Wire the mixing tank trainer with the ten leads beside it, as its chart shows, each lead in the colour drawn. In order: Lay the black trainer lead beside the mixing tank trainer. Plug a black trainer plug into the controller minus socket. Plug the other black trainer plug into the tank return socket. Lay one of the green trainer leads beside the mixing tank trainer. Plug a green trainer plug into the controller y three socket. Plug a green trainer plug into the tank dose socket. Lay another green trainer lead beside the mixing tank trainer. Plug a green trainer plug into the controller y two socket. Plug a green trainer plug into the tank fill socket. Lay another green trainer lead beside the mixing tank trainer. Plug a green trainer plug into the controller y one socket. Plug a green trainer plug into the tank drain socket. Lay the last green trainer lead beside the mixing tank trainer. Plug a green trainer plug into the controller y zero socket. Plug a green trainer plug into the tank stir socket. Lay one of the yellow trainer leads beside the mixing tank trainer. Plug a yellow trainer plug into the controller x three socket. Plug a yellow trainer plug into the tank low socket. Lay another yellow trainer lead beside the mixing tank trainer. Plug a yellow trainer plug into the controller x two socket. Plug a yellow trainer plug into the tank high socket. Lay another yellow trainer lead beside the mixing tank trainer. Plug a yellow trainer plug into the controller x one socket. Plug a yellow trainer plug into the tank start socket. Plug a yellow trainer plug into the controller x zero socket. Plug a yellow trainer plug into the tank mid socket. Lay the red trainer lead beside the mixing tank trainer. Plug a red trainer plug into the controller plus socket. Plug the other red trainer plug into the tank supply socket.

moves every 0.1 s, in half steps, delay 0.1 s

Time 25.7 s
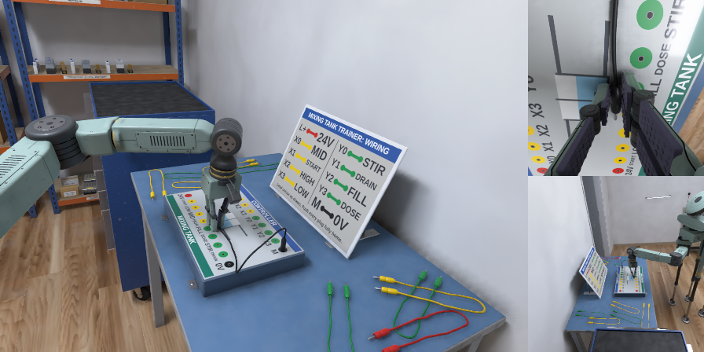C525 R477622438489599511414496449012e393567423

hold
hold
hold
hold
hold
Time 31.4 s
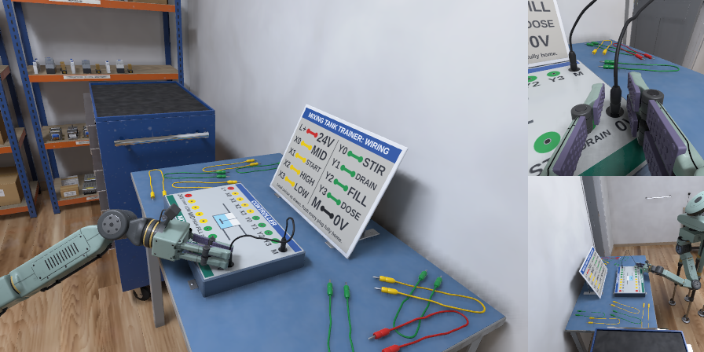C525 R484619403598515484484497401025e350651381

R498500501
R484498503
R467492504
R437480501501500502500
R416464498502500504500
R432430490507502512500
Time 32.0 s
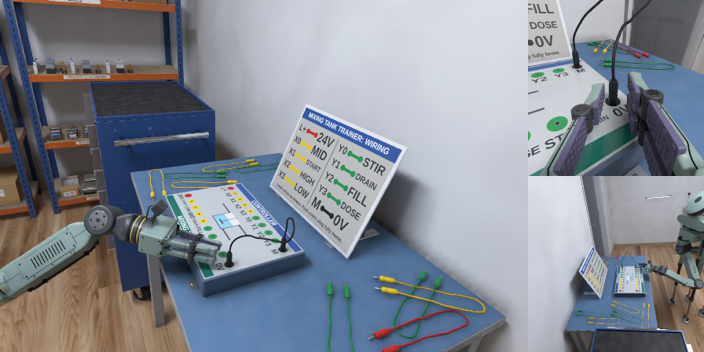C525 R475617403598516485485497401025e345651377

R469400483516504521500
R498384481521506528500
R512384484522506530500
R524382481524508531500
R536388473524510531500
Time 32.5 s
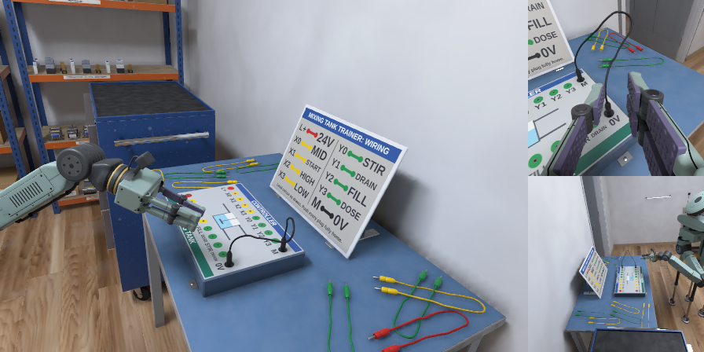C525 R469593400592536485482507402025e337621398

R554402459523510532500
R570420445523510532500
R584448433523512532500
R592472427521514532492
R599498422520516535500
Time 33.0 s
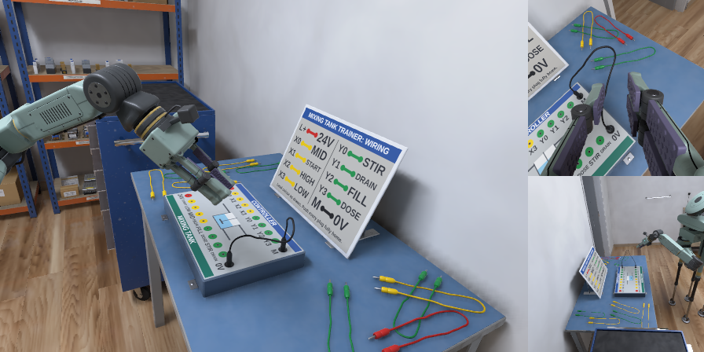C525 R487570386573568488466520408025e360571418

R599522422521516537500
R597544422521516537500e683452485
R590562427520518535500e691502482
R584580437518520536500e673512466
R576588440517520538500e663524453
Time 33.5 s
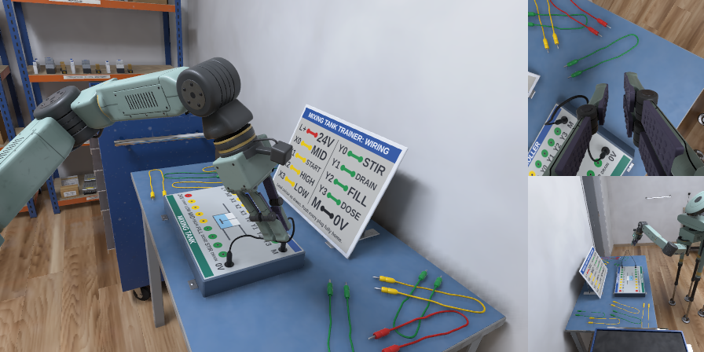C525 R512579367544590492445520419017e406551417

R575596441515520539500e655532441
R572602444512520538500e639536433
R567604449512520536500
R563606450510518533500e610534417
R556604458505512522500e583536431
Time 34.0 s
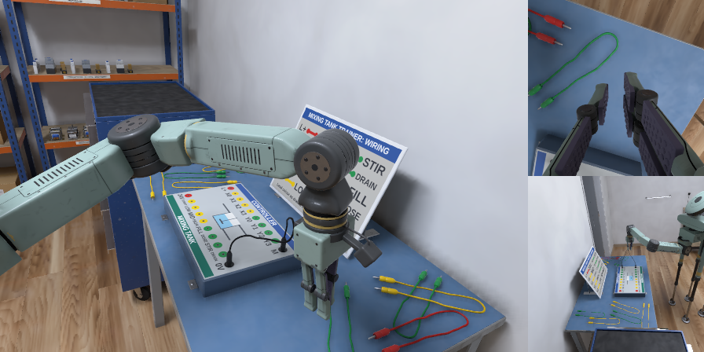C525 R529602354511599498428507431017e446558401

R546598465503508512500e558538448
R528576479e533536475
R512550493
R504526500
hold
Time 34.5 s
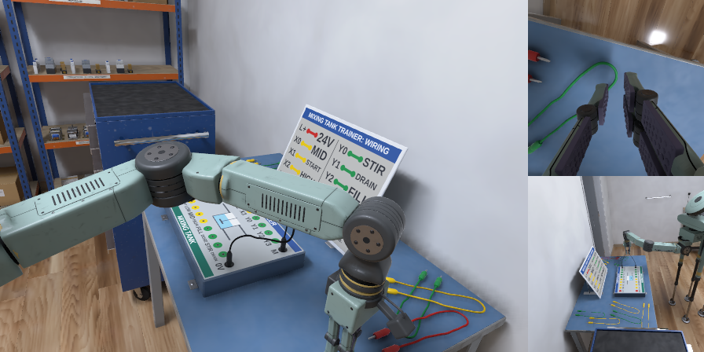C525 R540623346500600500423500436017e460566389

R500502500
hold
hold
hold
R499512498
R499526498
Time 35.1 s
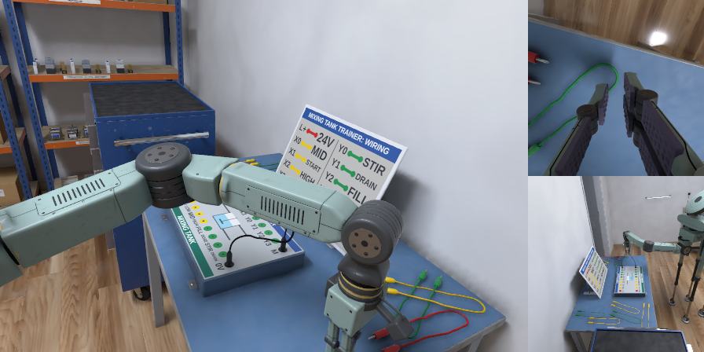C525 R540624346500600500423500436017e460567389

R499542498
R499550498
R500544500
R500530500
R500514500
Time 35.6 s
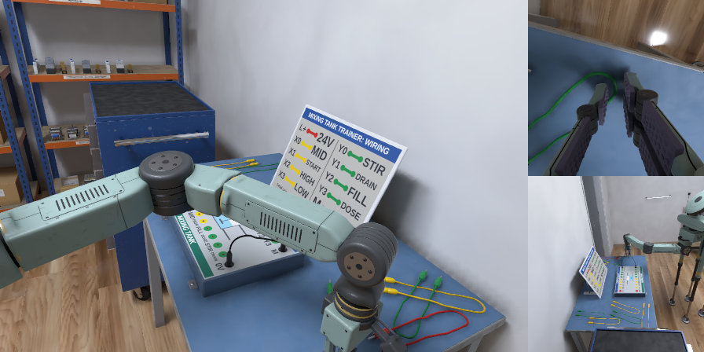C525 R540634345500600500423500436017e461571390

R500506500500500500483
hold
hold
hold
hold
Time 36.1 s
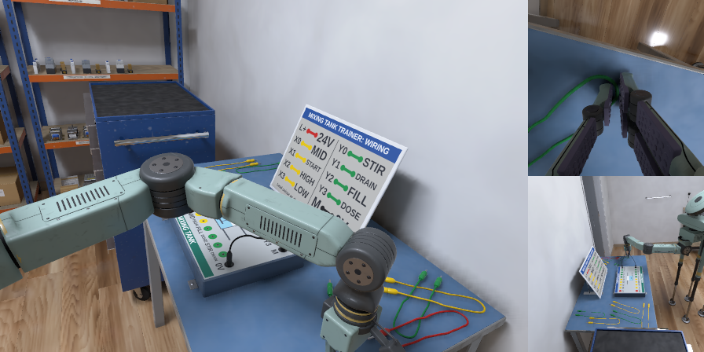C525 R540635345500600500423500436005e461572390

hold
hold
hold
hold
hold
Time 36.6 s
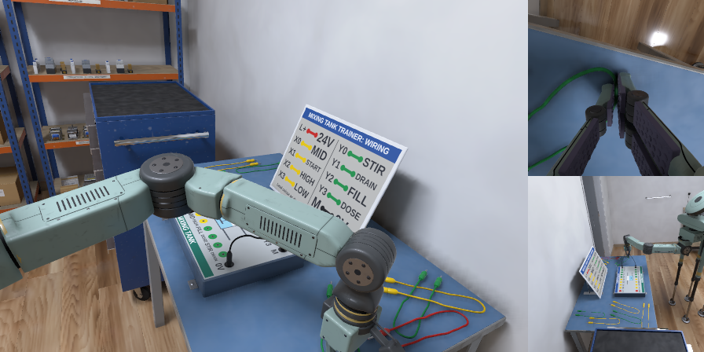C525 R540635345500600500423500436003e461572390

R498502501
R499494503
R500482504
R504462509
R506444513
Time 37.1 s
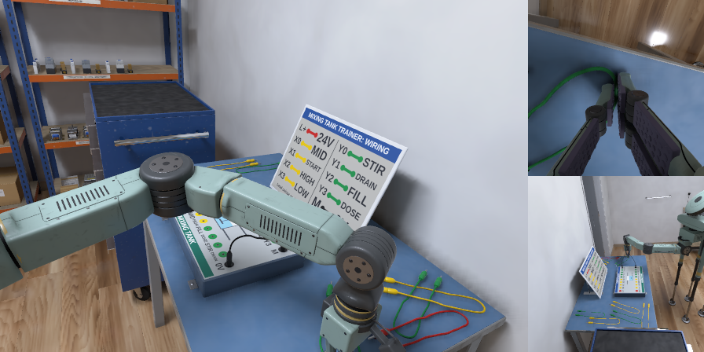C525 R540634346500600500423500436003e461571390

R508430523500498500500
R510420533500494500500
R515410544500490500500
R519402557503486497500
R522408569504480489500
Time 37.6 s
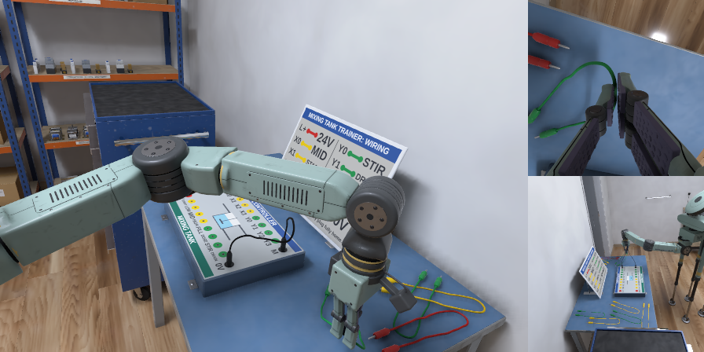C525 R541617352500600500425500434003e459563389

R525412581508476483500
R525414587509476476500
R525410587510476469500
R518406580512474462500e453466532
R508408568511476460500e452482539
